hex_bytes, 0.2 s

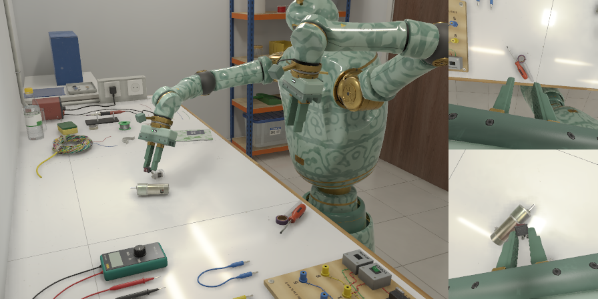R -233 514 1254, -24 88 -41, -88 -1 48, 18. L 165 307 1006, -13 99 10, -30 -13 94, 30. Camera 592, 0 35 94, 100 1 0

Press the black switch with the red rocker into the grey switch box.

8A55AB6F68CAA3E637E438FA9048E06DB8BC88FC46
